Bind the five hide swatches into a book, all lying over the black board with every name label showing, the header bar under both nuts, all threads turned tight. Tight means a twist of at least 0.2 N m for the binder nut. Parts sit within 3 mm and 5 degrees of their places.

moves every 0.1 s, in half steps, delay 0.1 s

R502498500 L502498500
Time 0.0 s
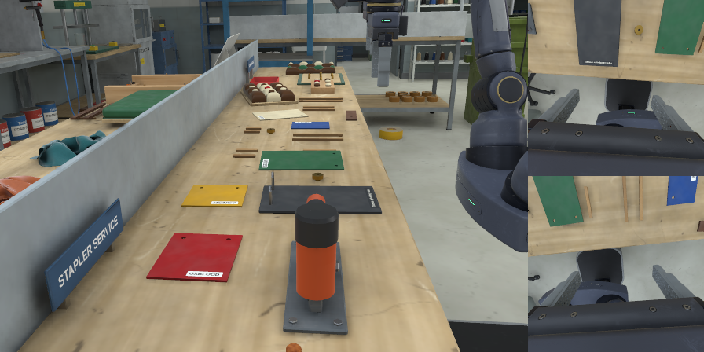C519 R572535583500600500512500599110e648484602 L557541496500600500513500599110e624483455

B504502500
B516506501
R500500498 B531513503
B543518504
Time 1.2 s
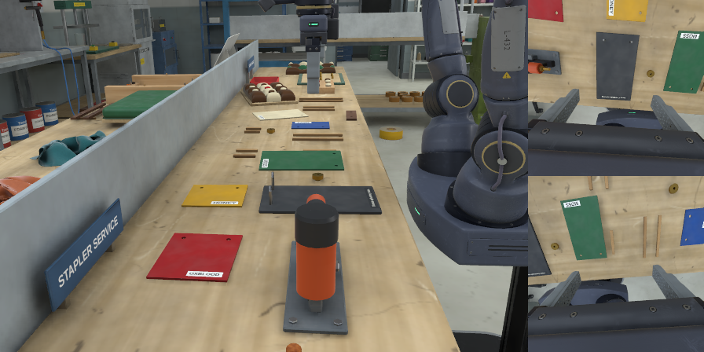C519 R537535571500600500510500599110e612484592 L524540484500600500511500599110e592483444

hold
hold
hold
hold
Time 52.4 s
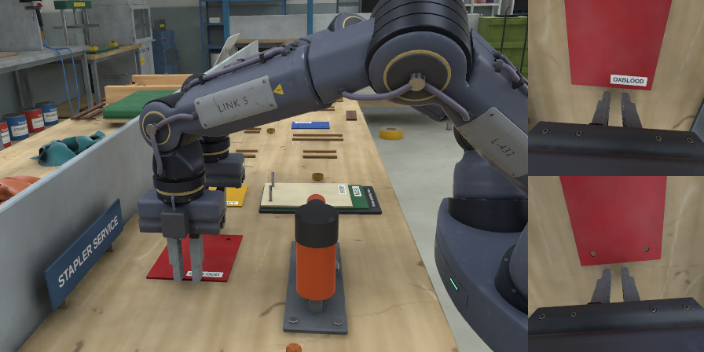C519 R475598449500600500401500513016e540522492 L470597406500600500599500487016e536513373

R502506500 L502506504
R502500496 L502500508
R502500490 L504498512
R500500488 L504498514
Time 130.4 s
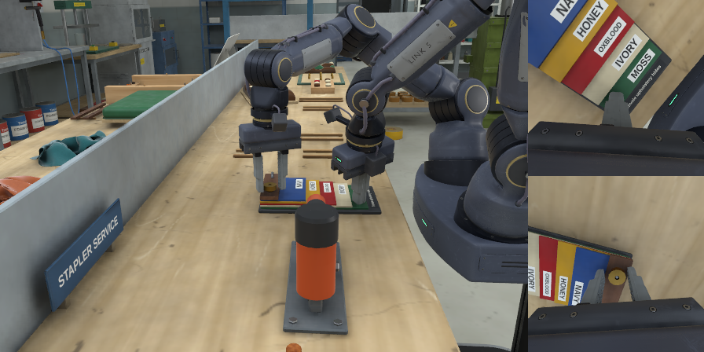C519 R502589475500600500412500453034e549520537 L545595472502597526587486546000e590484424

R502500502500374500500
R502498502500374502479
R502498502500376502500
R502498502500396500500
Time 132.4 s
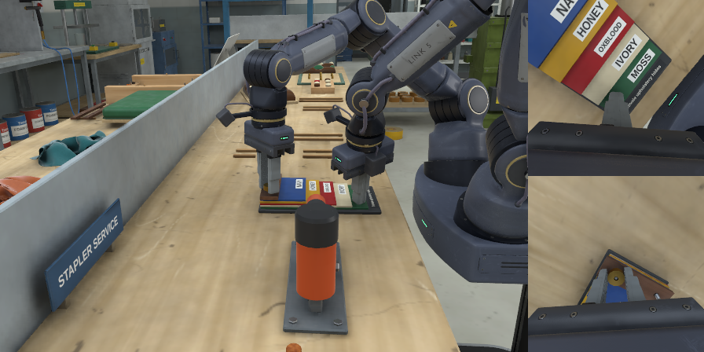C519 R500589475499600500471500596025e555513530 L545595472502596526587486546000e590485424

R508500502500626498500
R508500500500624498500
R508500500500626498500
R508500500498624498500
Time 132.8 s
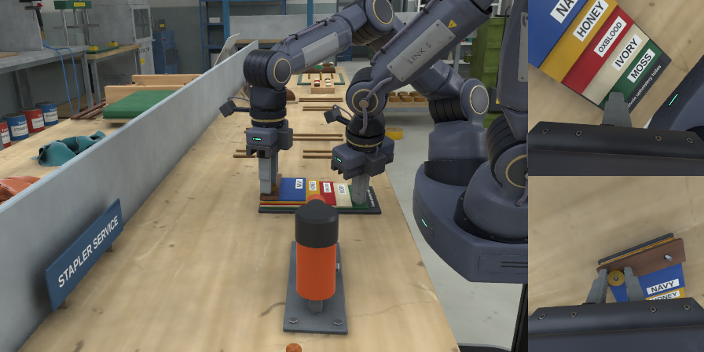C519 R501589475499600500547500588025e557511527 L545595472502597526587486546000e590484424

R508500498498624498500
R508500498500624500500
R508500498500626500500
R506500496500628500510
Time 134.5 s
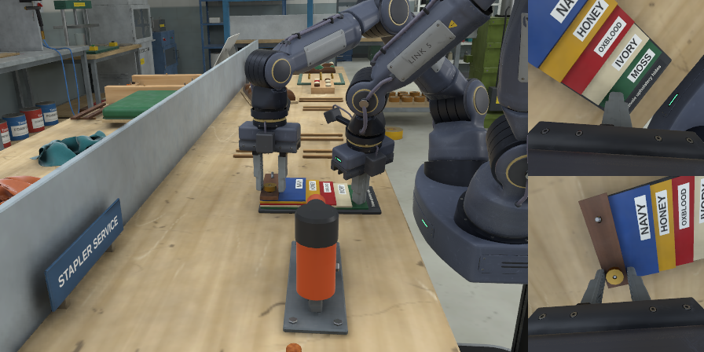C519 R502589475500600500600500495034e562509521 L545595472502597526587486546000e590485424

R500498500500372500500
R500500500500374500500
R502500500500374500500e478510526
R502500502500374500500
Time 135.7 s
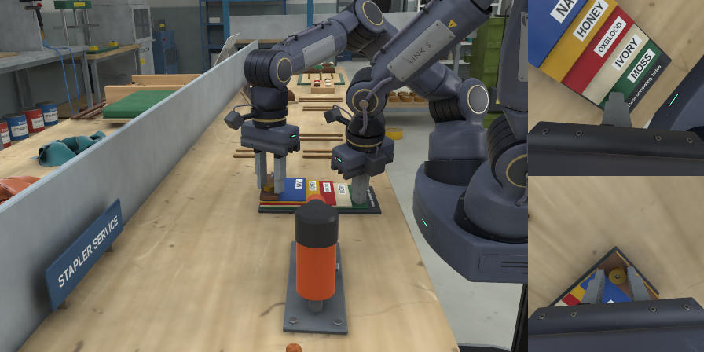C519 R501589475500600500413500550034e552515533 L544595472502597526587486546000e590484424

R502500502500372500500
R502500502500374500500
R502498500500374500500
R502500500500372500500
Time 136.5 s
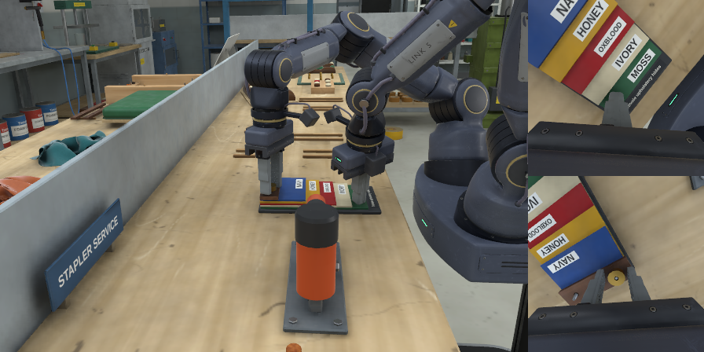C519 R502589475500600500471500404034e547523538 L544595472502597526587486546000e590484424

R502500502500394500500
R502500500498464500500
R502498500498544500500e502496500
R502498498500600502500
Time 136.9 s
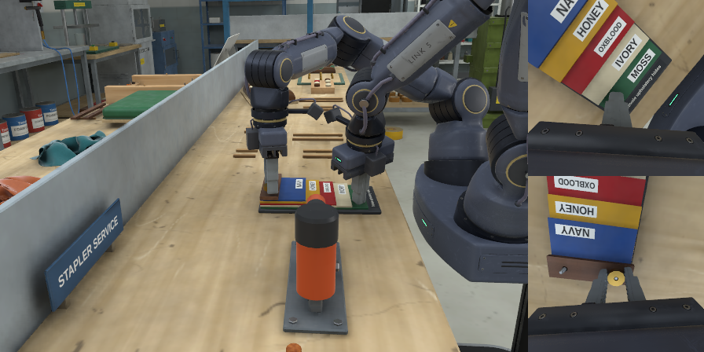C519 R502589475500600500499500400025e546523539 L544595472502597526587486546000e590484424

R500498500500620500500
R500498500500626500500
R500498500500628500500e512486492
R502498502500628502500
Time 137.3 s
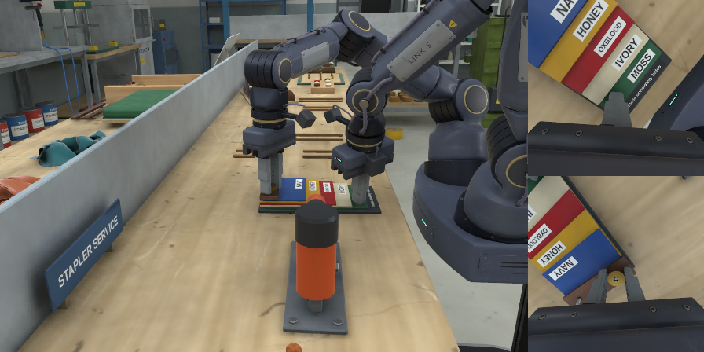C519 R502589475500600500431500428025e548521537 L544595472502596526587486546000e590484424

R502498502500626500500
R502498504500626500500
R504498504500626500500
R504498504500626498500e512488488
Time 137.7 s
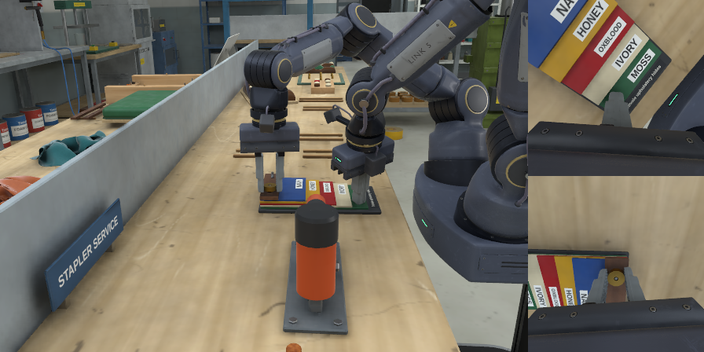C519 R501589475499600500402499519024e551516534 L544595472502596526587486546000e590484424

R506498502500626498500
R506498502500624498500
R506498502500626498500
R506498502500624498500
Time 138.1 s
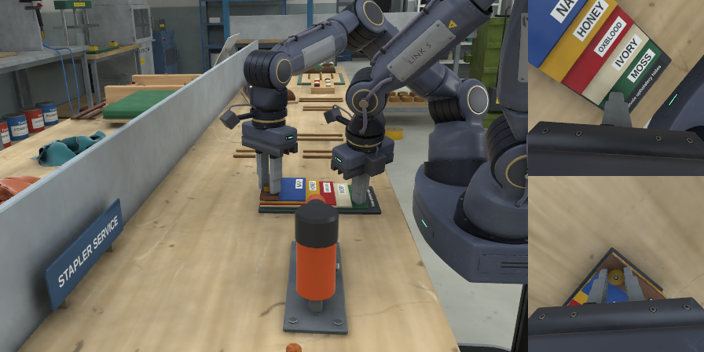C519 R501590475499600500453500588023e554514531 L544595472502596526587486546000e590485424

R506498502500626498500e512490484
R506498502500628498500
R506498500498624498500
R508498500498626500500
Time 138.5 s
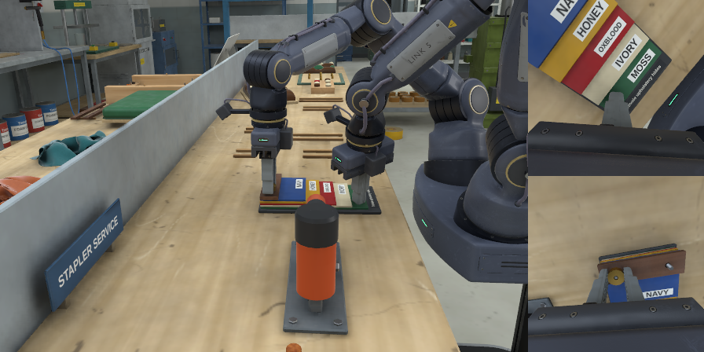C519 R501590475500600500540500592023e557511527 L544595472502596526587486546000e590484424

R508498500500626500500
R508498500500626500500
R508498500498624498500
R506498500498626498500e514494482
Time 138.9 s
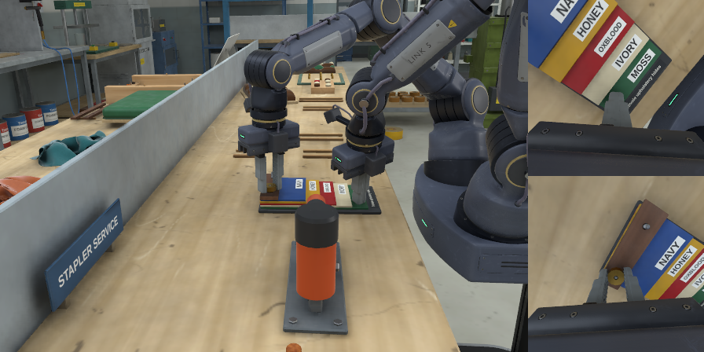C519 R501590475500600500596500527023e560509522 L544595472502596526587486546000e590484424

R506498500500618500500
R506498502502582500500
R506500500
R506500500500506498500
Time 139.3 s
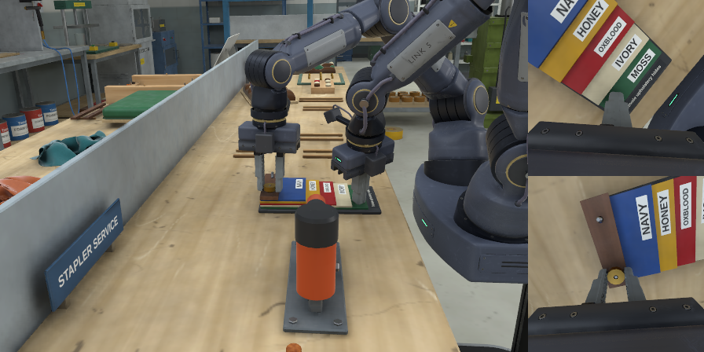C519 R501589475499600500596501472025e562508519 L544595472502596526587486546000e590484424

hold
R506500500500504498500
R506500500500528498500
R506500500500550498500
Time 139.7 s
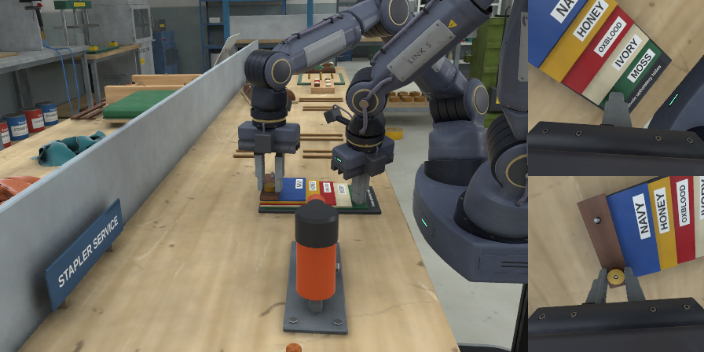C519 R501589475500600500593500464025e563509519 L544595472502597526587486546000e590484424

R506500500500540500500
hold
hold
hold
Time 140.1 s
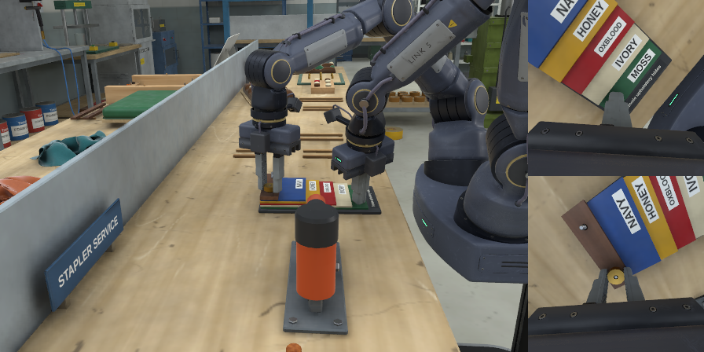C519 R501589475499600500585501448023e564508518 L544595472502597526587486546000e590484424

R506500500498528498500
R506500500498550498500
R506500500500542500500
hold
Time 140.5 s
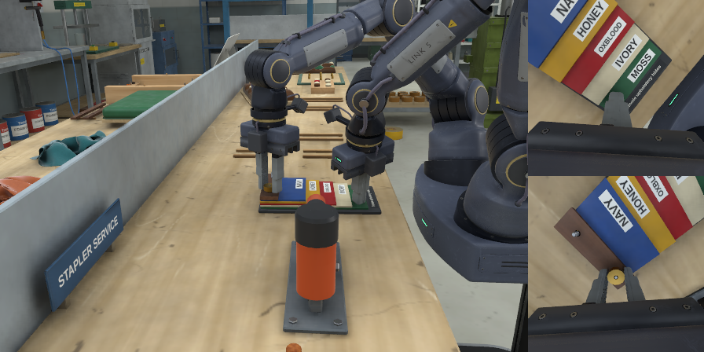C519 R501590475500600500571500430025e564508516 L544595472502597526587486546000e590484424

hold
hold
R506500500500500498518
hold
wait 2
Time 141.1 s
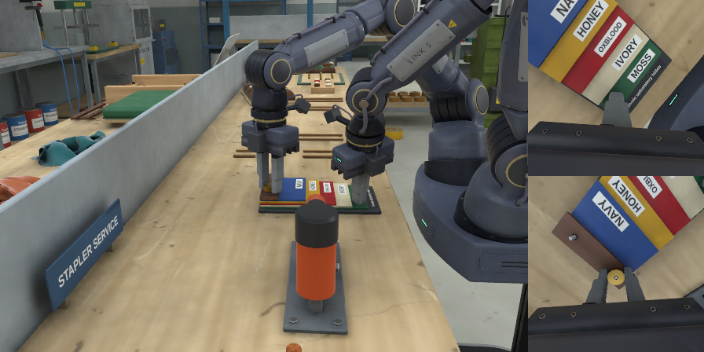C519 R502590475500600500570500429035e565508516 L544595472502597526587486546000e590484424

R502498500
hold
R502484502
R502456504
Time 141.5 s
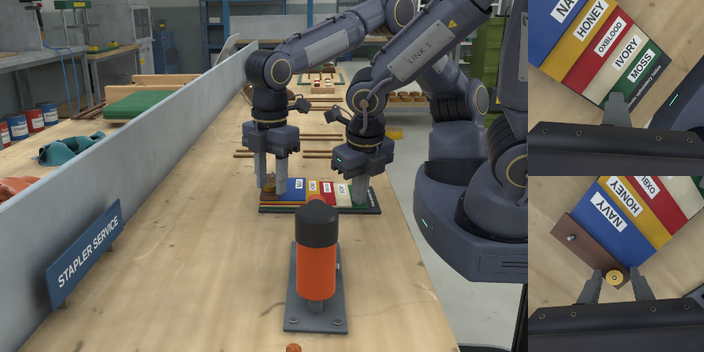C519 R502589475500600500570500429043e565508516 L544595472502596526587486546000e590484424

R500434526500490500500
R501426562500474500500
R501442598500458500500
R502468618500448500500e513456592
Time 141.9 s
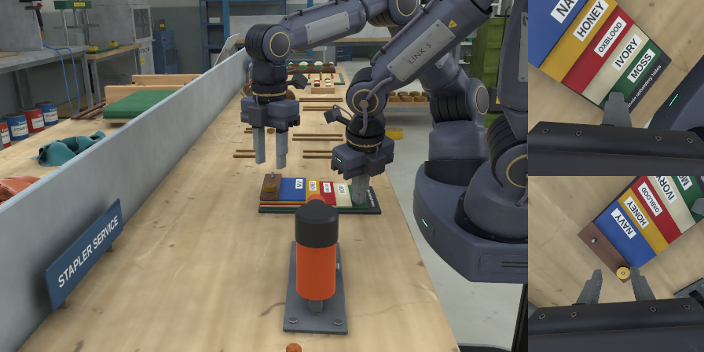C519 R502576486500600500581500441043e568501525 L544595472502596526587486546000e590484424

R502492632500442500500
R502500634500442500500
R502500632500442500500
R502498632500442500500
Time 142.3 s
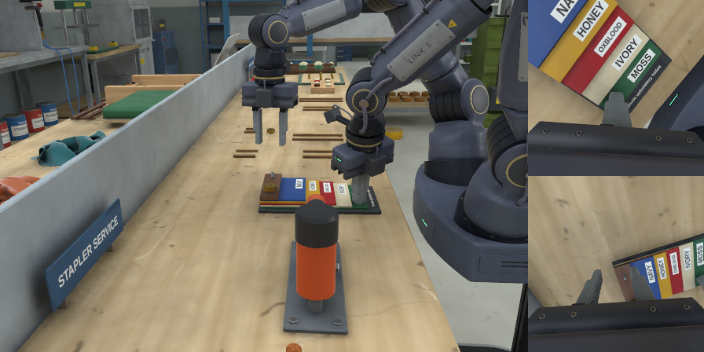C519 R503575513500600500598500478043e571494544 L544595472502597526587486546000e590484424

R502498632500442500500
R502500634502442500500
R502500630502442500500
R502500630500442498500
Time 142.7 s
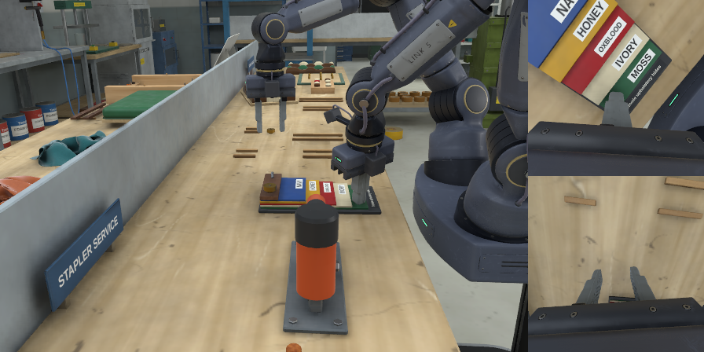C519 R503575536499600500599501514043e574492556 L544595472502597526587486546000e590484424

R502498632500440498500
R500498628500442500500
R500498632502442502500
R502498628502442500500
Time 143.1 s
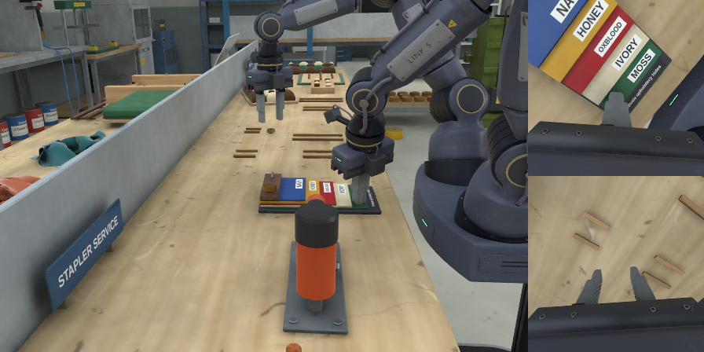C519 R504575567500600500582500557043e579493572 L544595472502597526587486546000e590484424

R502500630502440500500
R502500632500440500500
R502500630500442500500
R502498628500442500500
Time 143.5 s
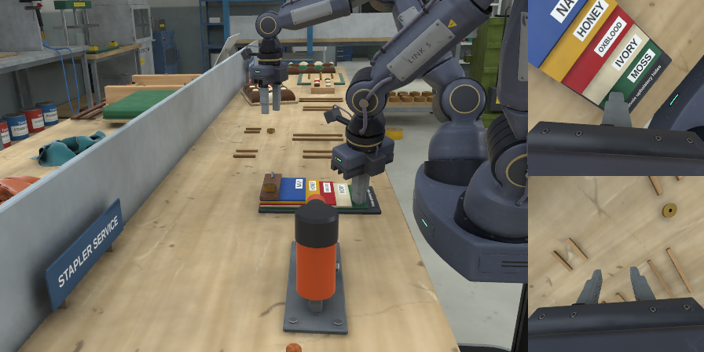C519 R504575594500600499552500585043e580497582 L544595472502597526587486546000e590484424

R500506630502442500500
R502518626502442500500
R501538600500454500500
R503558564500470500500e487538538
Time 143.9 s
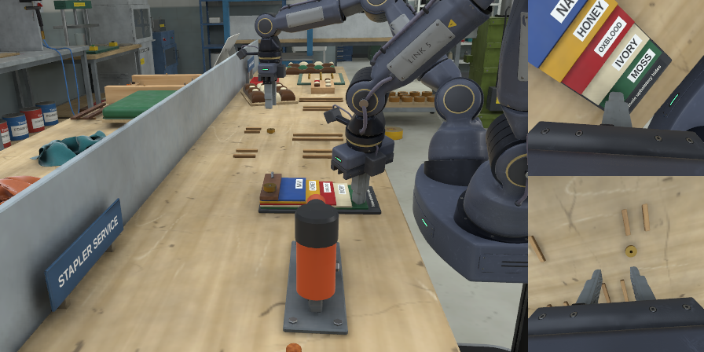C519 R505579619501600499516500599043e577505592 L544595472502597526587486546000e590484424

R500564526500486502500
R500554508
R500534500502498500500
R502514498
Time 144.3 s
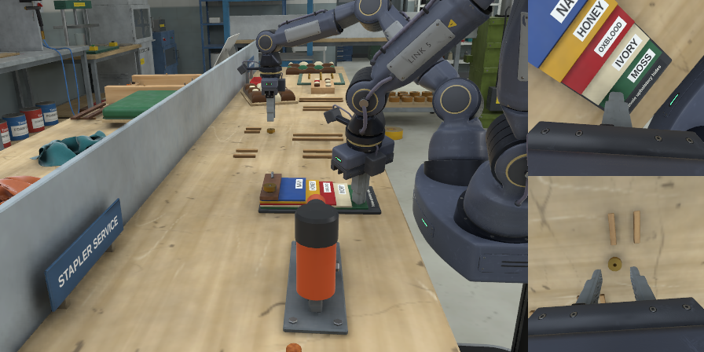C519 R505590623500600499510501600043e575509595 L544595472502597526587486546000e590484424

hold
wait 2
R500498498
R500498496
R500498494
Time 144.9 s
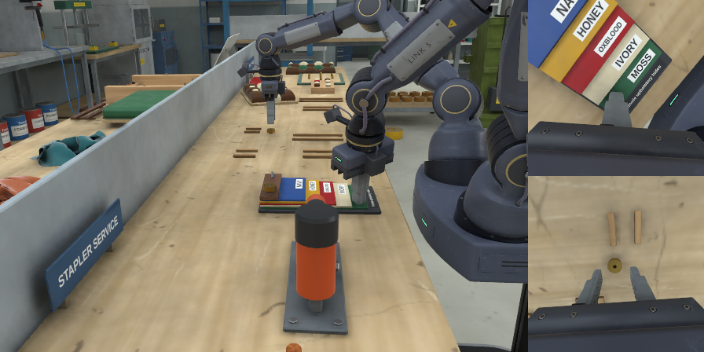C519 R505590623500600500510500600043e575509595 L544595472502597526587486546000e590484424

hold
hold
hold
R500512500
R498528500
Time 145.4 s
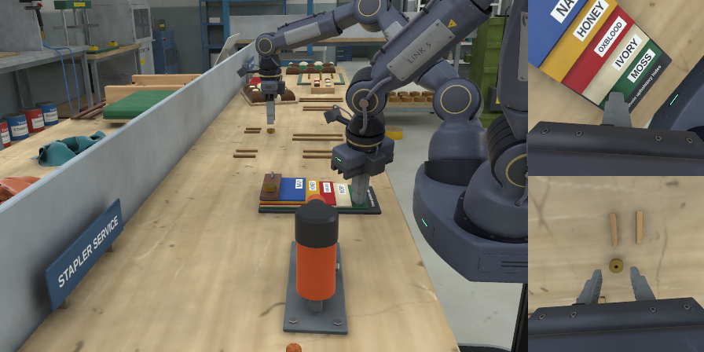C519 R505591622500600500510500600043e575509595 L544595472502597526587486546000e590484424

R500538500
R502536500500500502473
R502522500
R502510500
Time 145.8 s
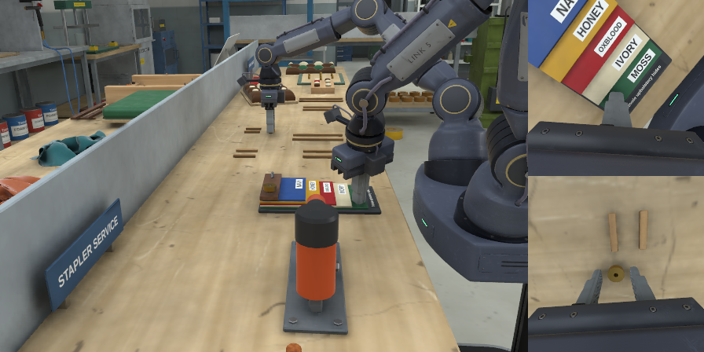C519 R505598622500600500510500600043e573511596 L544595472502597526587486546000e590484424

hold
hold
hold
hold
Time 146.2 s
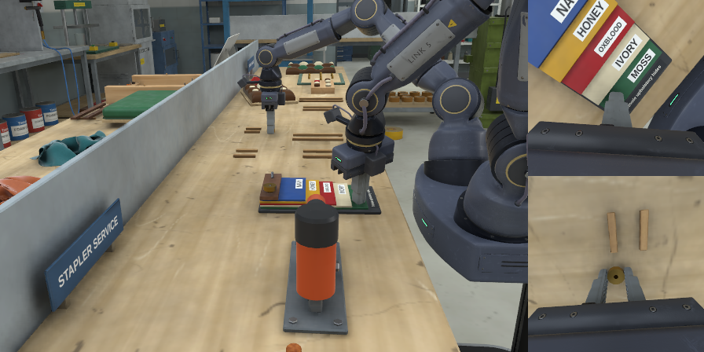C519 R505599622500600500510500600025e573511596 L544595472502597526587486547000e590484424

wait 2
R500484498
R500468498
R500442494500496500500
R504426484500490500500
R505430448500466500500
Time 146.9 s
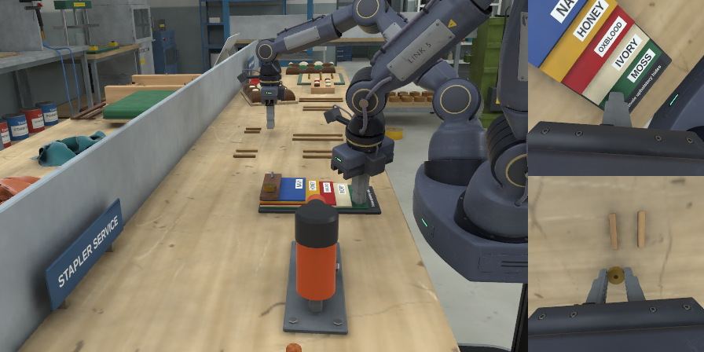C519 R505590622500600500508500600025e576508594 L544595472502597526587486547000e590484424

R507446412500442498500
R508468386500422498500
R508488378500416500500
R510498372500412500500
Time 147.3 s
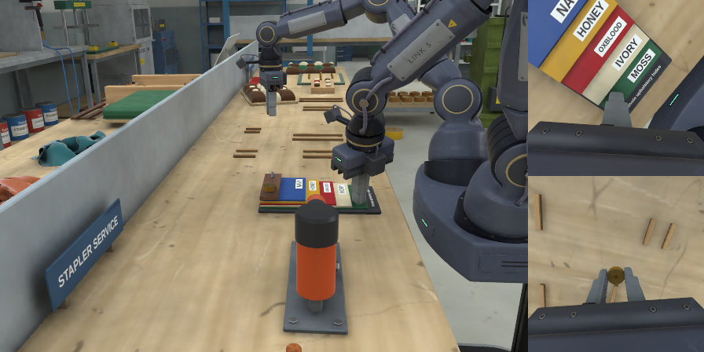C519 R505581604500600500466500594025e580501589 L544595472502597526587486546000e590484424

R510500370500410500500
R510498372500412500500
R508498372500412500500
R508498372500414500500
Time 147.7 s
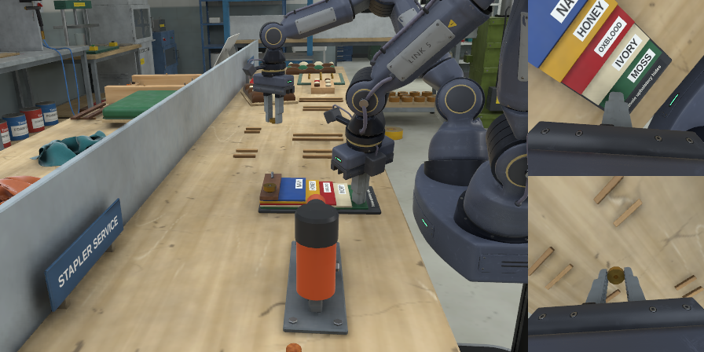C519 R506581578500600500417500556025e580498585 L544595472502597526587486546000e590484424

R510500368498410500500
R510500372498412500500e472510482
R508498376500414500500
R508498372500412500500
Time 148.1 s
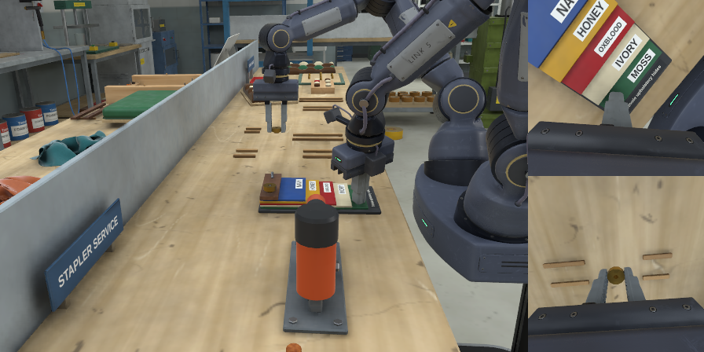C519 R507581551500600500400500495025e575499580 L544595472502597526587486546000e590484424

R508498372500412500500
R510498374500412500500
R510498374500412500500
R510498374500412500500
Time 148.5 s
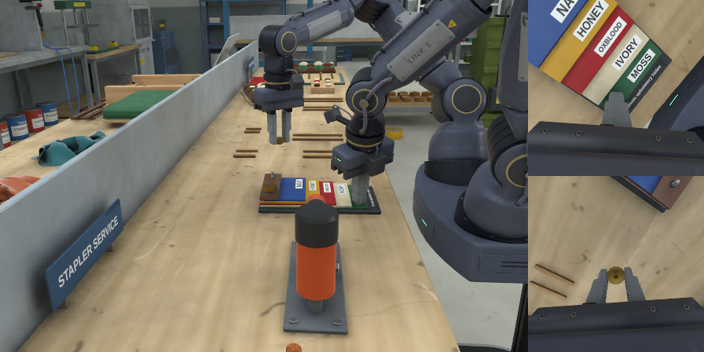C519 R508581525500600500422500437025e565503572 L544595472502597526587486546000e590484424

R510500374498414500500
R509500392498426500500
R507502410498438500500
R505510440500458500500
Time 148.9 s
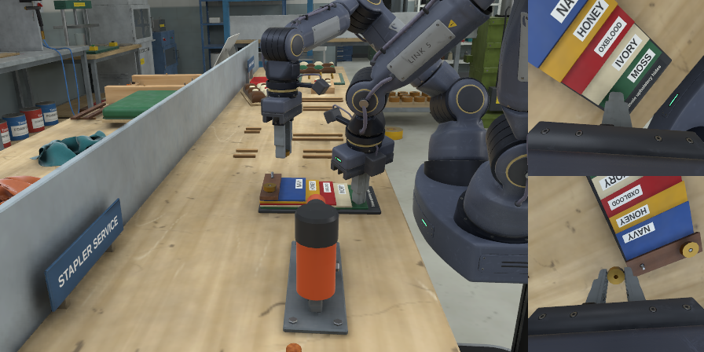C519 R509581501500600500469500405025e556509560 L544595472502597526587486546000e590484424

R504516464500474502500
R502510484500488502500
hold
hold
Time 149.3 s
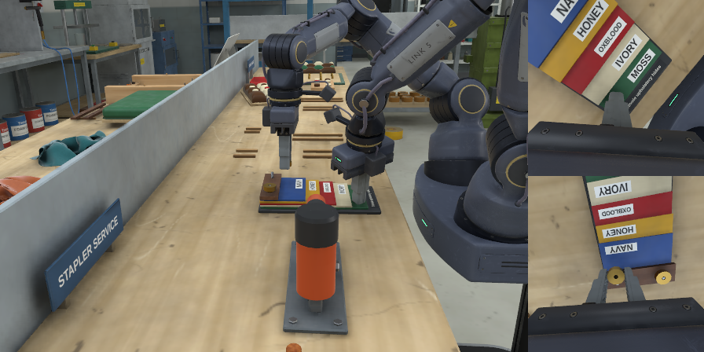C519 R510584494500600500486500401025e554511556 L544595472502597526587486546000e590484424

hold
hold
R502500502
R502500504
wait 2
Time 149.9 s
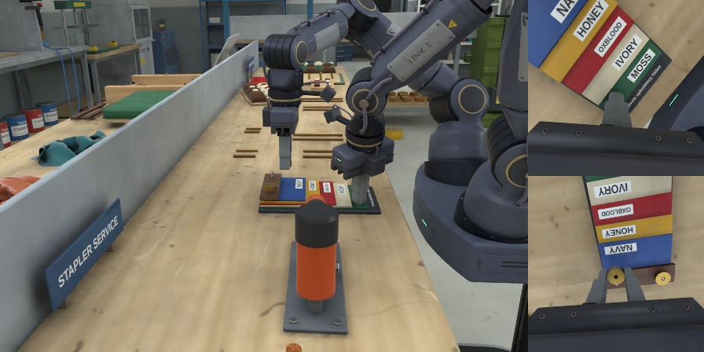C519 R510584494500600500485500401025e554510557 L544595472502597526587486546000e590484424

hold
R488502502
R474504504
R468506504
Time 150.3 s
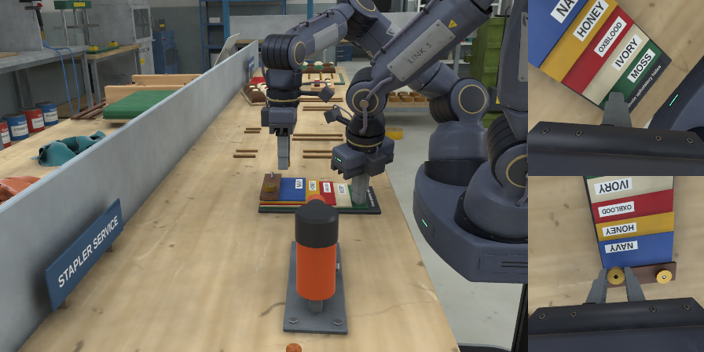C519 R507584495500600500485500401025e553512556 L544595472502597526587486546000e590484424

R474506504
R484502502
R490500502
R496502500
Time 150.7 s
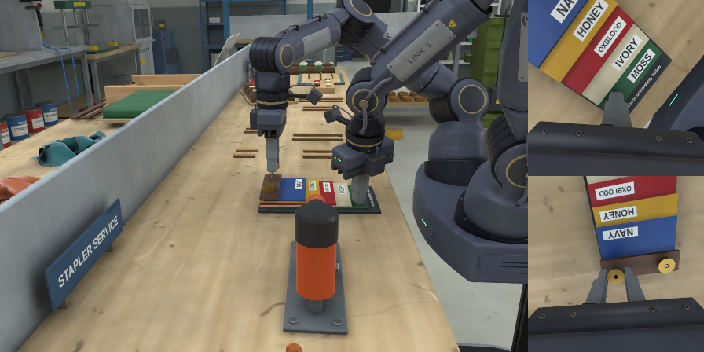C519 R503585495500600500485500401025e552514555 L544595472502597526587486546000e590484424

R500506500
R502508500
R502508502
R502508502
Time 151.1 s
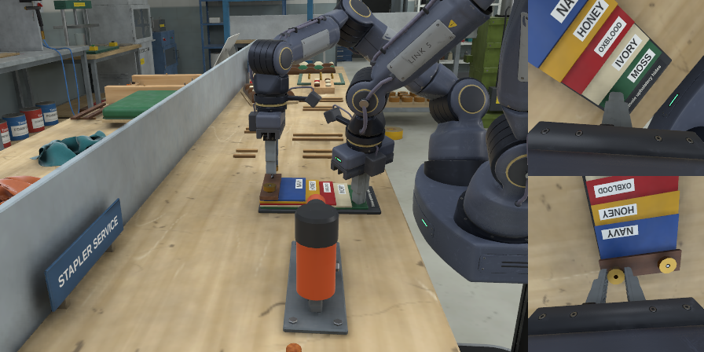C519 R503587495500600500485500401025e551514555 L544595472502597526587486546000e590484424

R502510500
R502510500
R500508500
hold
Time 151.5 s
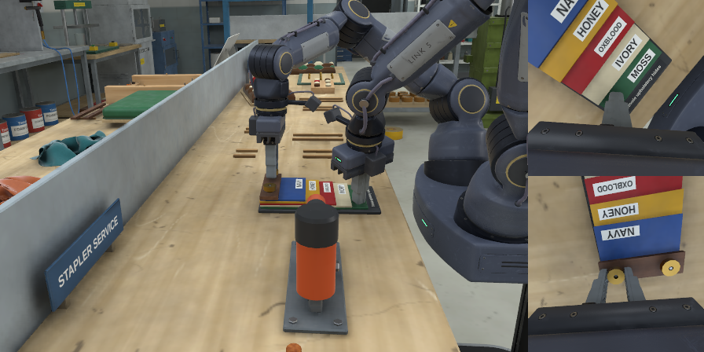C519 R503589495500600500485500401025e551515555 L544595472502597526587486546000e590484424

hold
R502502500500518500500
R502502500500540500500
R502502502500576500500e504494496
R502502502498606500500
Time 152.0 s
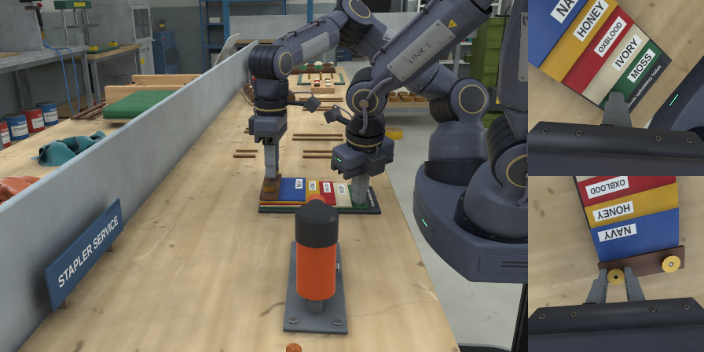C519 R503589495500600500467500406025e552514554 L544595472502597526587486546000e590484424

R502502502500624500500
R502502502500628500500
R502502502500626500500
R502500500500628500500
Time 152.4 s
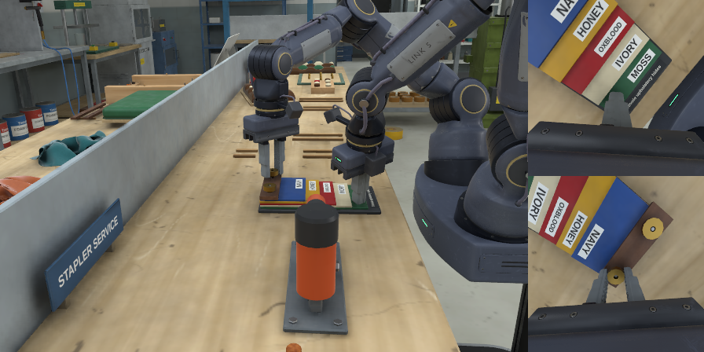C519 R503589495500600500407500462024e554510551 L544595472502597526587486546000e590484424

R502500500500626500500
R502500500500626500490
R502500500500628500500
R502500500500626500500
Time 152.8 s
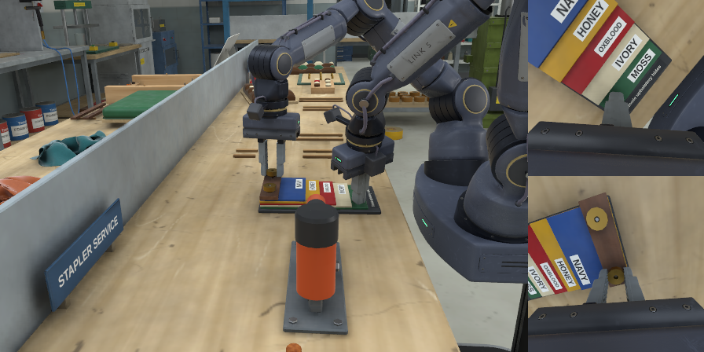C519 R503589495500600500413500548023e558506546 L544595472502597526587486546000e590484424

R502500500500628500500
R502500500500624500500
R502500500500626500500e514490478
R502500500500626500500
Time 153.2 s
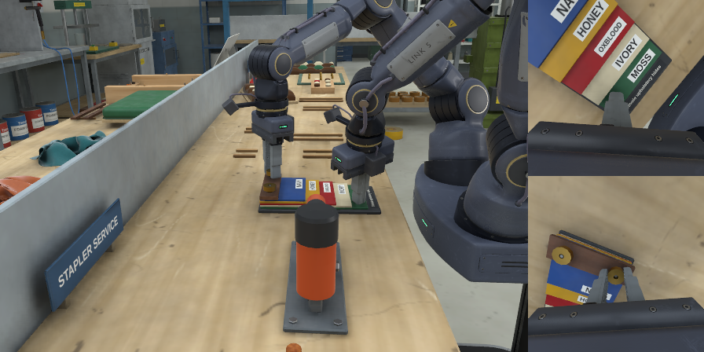C519 R503589495500600500483500599023e561503540 L544595472502597526587486546000e590484424

R502500500500626500500
R502500500500626500500
R502500500500628500500
R502500500500624500500
